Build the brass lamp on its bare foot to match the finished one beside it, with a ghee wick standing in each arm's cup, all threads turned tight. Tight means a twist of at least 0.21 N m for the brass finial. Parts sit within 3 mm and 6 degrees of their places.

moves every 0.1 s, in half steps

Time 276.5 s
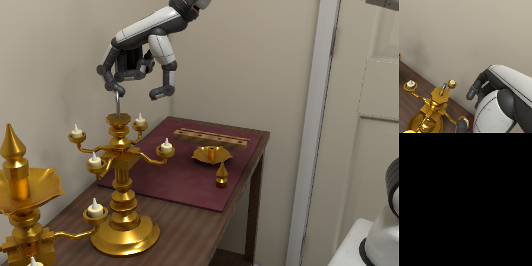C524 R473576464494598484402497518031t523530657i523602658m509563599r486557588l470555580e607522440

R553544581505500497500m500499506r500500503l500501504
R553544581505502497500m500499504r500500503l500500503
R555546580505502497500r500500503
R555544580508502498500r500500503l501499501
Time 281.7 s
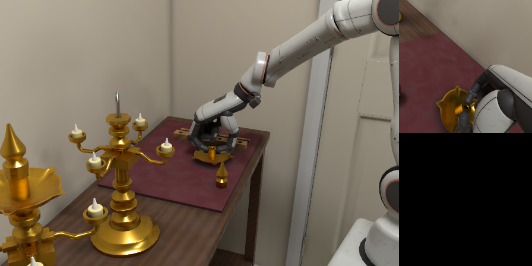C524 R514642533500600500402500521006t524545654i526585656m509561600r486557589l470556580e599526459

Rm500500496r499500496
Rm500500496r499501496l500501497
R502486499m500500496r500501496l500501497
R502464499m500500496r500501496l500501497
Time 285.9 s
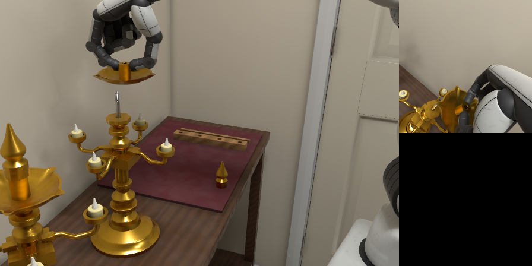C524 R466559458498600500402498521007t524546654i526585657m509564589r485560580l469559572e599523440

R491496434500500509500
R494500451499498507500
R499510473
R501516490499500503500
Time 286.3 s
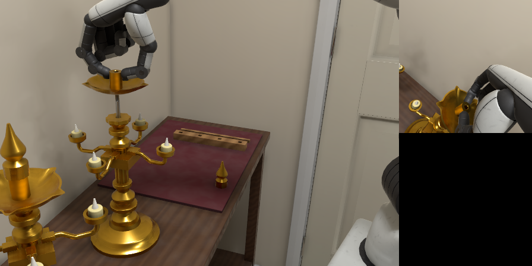C524 R464561447494600501402494520007t524546654i526585657m509564589r485560580l469559572e601523439

R504520498
R504532503496500502500
R502548504491500500500t502509496r500501499
R502542504483500502500
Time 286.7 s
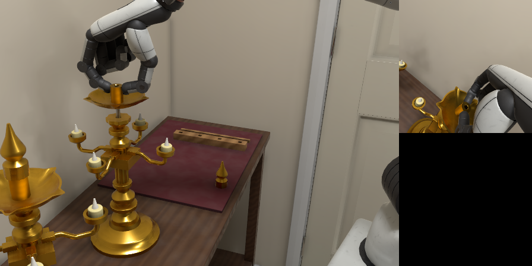C524 R464568447493600498402494520007t524546654i526585657m509564589r485560579l469559572e603522439

R502528504478498505500
R503518505485498506500
R504516503492500502500
R503508501
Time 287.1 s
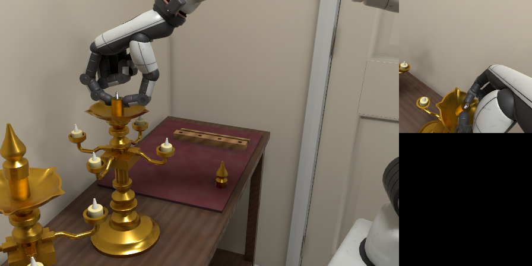C524 R464574447491599487402494520007t525545654i526584657m509564589r486561579l469559572e605522439

hold
hold
Rt501505499i501495498
Rt500501500i500499500
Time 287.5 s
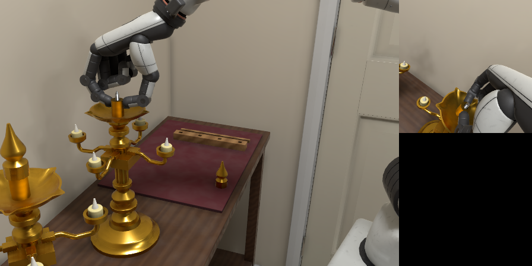C524 R464574447491599487402494520007t525545654i526585657m509564589r486561579l469559572e604522439

Rt500499500i500501500
R502496499t500498500i500501500
Rt500498499i500502499
R502492504t500497499i500503499
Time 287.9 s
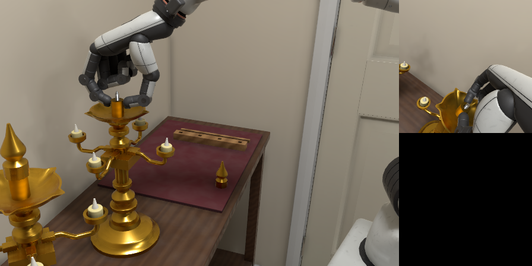C524 R464574446491599487402494520011t525543654i526587657m509564589r486561579l469559572e604522439

R504476516t499491501i498511499m500499506r500498505l501498505
R509458529t499490502i498511500m500499508l500498505
R513444536503496501500t499494501m500499508r500498510l501498508
R517446539504490500500m499500509r500499507l501499506
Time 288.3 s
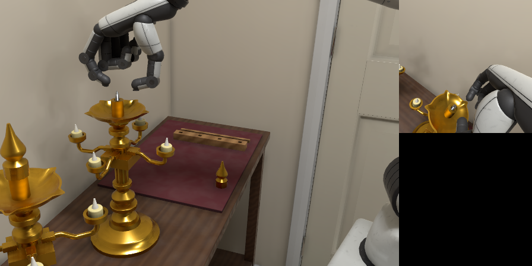C524 R465564453491599488402493518025t524534655i524598656m509563597r486558587l469557579e604522440

R523492556504490498500t500501500m499500508r500500505l500500504
R530544572503490496500m500499507r500500503l500500502
R537568580504490498500r500500503l500500502
R544568581504490498500l501499503
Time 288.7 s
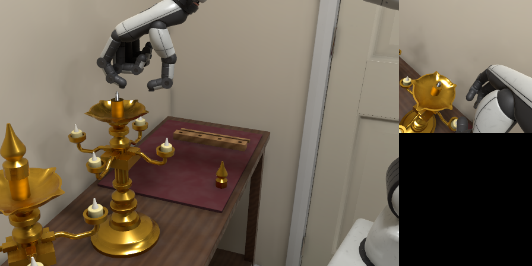C524 R472573468493599490401494510024t524535655i524598656m509561605r486558592l469556583e605522441

R551566577504490498500r500499502l501500502
R558566569505490497500l501499501
R568560558505490497500r500499501
R576556552505490497500
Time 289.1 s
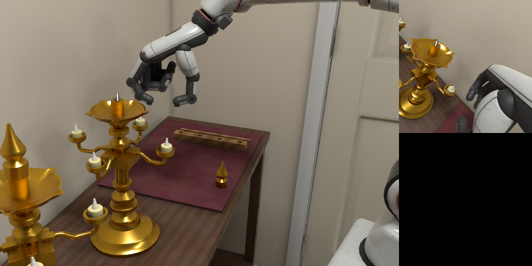C524 R485587482495600492400495502024t524535655i524598656m509561605r486557594l470555584e609522441

R587556546505490497500
R590552540505490497500
R595550537505490497500
R594550535504490495500
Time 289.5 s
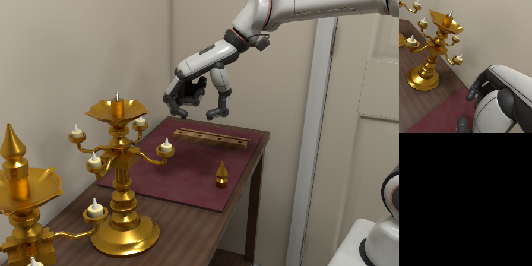C524 R505599491496600495400496494024t524535655i524598656m509561605r486557594l470555584e616522436

R591560533506490494500
R580570529506488494500
R560582522504488495500
R543590516504490495500
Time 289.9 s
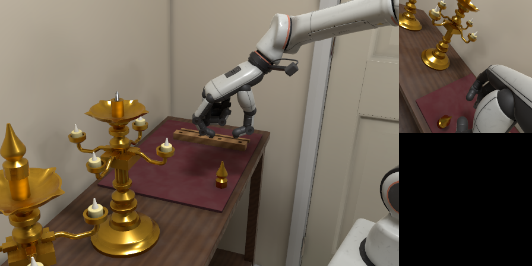C524 R520615497498600498401497486024t524535655i524598656m509561605r486557594l470555584e618522433

R527584508503492494500
R514562504503494496500
R503530501
R500508500502498499500
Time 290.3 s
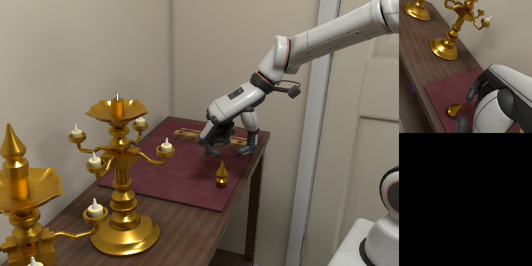C524 R523627498500600500402499482024t524535655i524598656m509561605r486557594l470555584e615522437

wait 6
R500500500
hold
hold
R500498500
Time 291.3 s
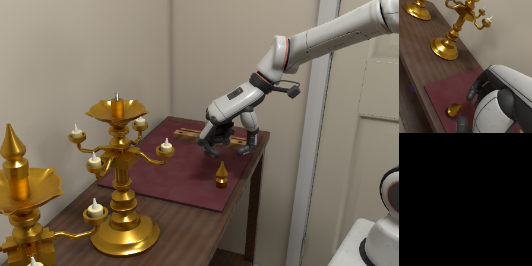C524 R522627498500600500402500482024t524535655i524598656m509561605r486557594l470555584e615522437

R494506497
R484524491
R483540489
R489546492
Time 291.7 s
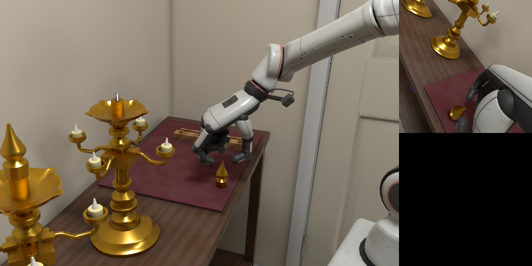C524 R519633496500600500402500482024t524535655i524598656m509561605r486557594l470555584e613522439

R496546497
R500542500
R502530499
hold
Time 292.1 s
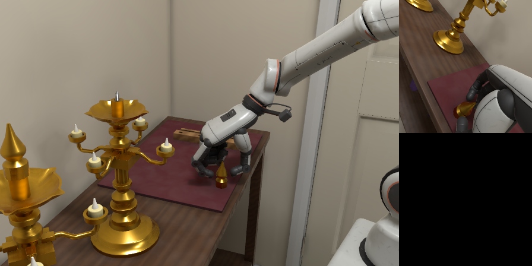C524 R519641496500600500402500482024t524535655i524598656m509561605r486557594l470555584e609522443

hold
hold
hold
Rt501506500i501495500
hold
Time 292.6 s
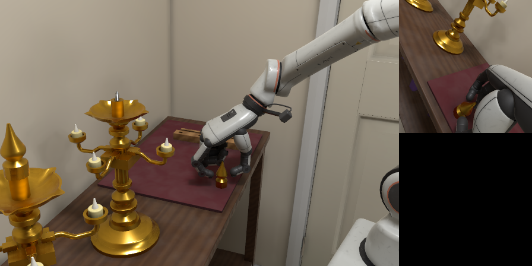C524 R519641496500600500402500482023t524536655i524598656m509561605r486557594l470555584e609522443

Rt500505500i500495500
Ri500495500
Rt500501500i501495500
Rt500501500i501495500
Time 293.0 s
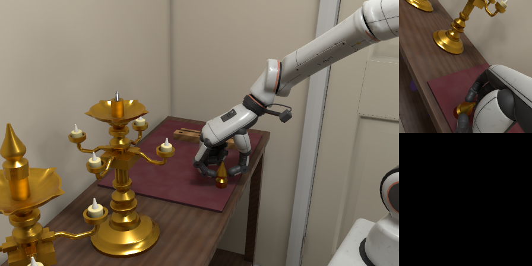C524 R519641496500600500402500482014t524541655i524591657m509561605r486557594l470555584e609522443

Rt500503500i500500499
Rt500499500i500499500
Rt500503498i500496498m500500499r500500499l500500499
Rt500506497i501491497m500500495r500500496l501501496
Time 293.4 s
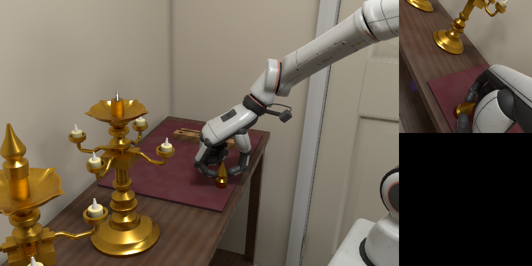C524 R519641496500600500402500482013t524541655i525590657m509561605r486557594l470555584e609522443

Rt501510496i502489496
Rm500500495r500500496l501501496
Rt502510497i502490497m500500495r500500496l501501496
Rr500500496
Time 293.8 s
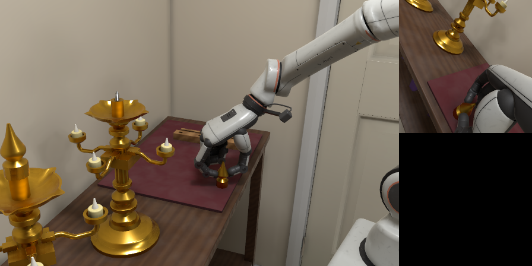C524 R519640496500600500402500482011t524542654i525587656m509561598r486557588l470557579e609522443

Rt501511496i501490496m500500496r500501496l500501497
Rm500500496r500501496l500501497
hold
R500488500m500500496r500501496l500501497
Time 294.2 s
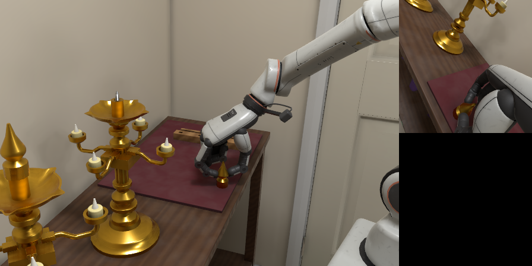C524 R519640496500600500402500482010t524543654i525587656m509562593r486558583l470558575e609522443

R500464500
R500436500500498500500t501511496i502490496m500501497r499501497l500501498
R502412499500494500500
R499396498500490500500m500502498r499502499l500501499
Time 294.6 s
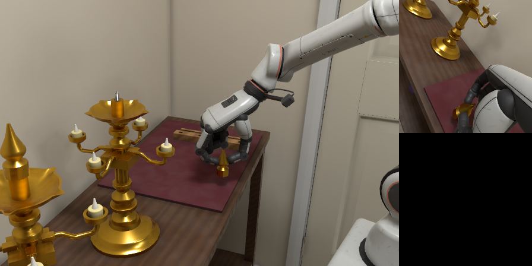C524 R519628496499600500402500480009t524544654i525586656m509562590r486559580l469559573e613522438

R496390497499488498500
R486394492499488498500
R470394482499486498500r500502499
R452404471499486498500
